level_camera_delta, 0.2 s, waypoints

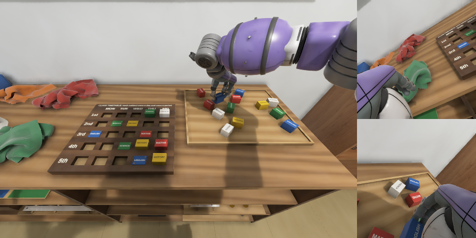R 173 313 462, 1 100 1, 87 -2 49, 37, tips 15 19 124, 23 71 126, 6 72 125, -10 42 56. L -499 216 17, 0 100 0, 18 0 -98, 96, tips 15 12 123, 21 -106 124, 4 -106 125, -13 -107 122. Base. Head -10 44. Camera 1209, 0 70 72, 100 0 0

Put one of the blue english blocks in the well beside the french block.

R432502471499517500485t501515497i500491499m500493498r500500500 L500500500500500500500i500500500 B500500500
